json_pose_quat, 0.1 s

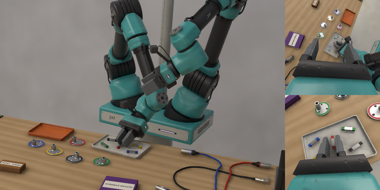R 538 108 27, 81 -15 -57, -18 -98 0, 20. L 558 202 265, 35 -72 -60, -90 -44 0, 74. Camera 1966 880 749, -85 -42 -31, -46 89 6
{"right": {"position": [0.538, 0.108, 0.027], "rotation": [0.041, 0.882, -0.080, 0.462], "gripper": 0.020}, "left": {"position": [0.558, 0.202, 0.265], "rotation": [0.234, 0.759, -0.474, 0.379], "gripper": 0.074}}

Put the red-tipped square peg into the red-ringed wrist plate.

{"right": {"position": [0.536, 0.107, 0.027], "gripper": 0.000}}
